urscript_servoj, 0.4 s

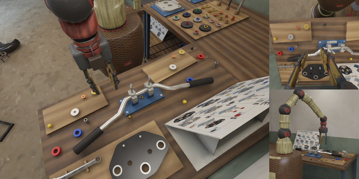R joints 22 2 31 101 0 46 -25, 486 -187 1034, 0 0 -100, -4 100 0, 50. Torso joints 249. Camera 807 -197 1422, -54 20 -82, 43 90 -7
servoj([0.3919, 0.0340, 0.5345, 1.7668, -0.0010, 0.8056, -0.4347])
rq_move(157)
set_torso([0.249])

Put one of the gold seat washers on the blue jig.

servoj([0.5057, 0.0002, 0.6234, 1.8799, 0.0028, 0.6379, -0.5656])
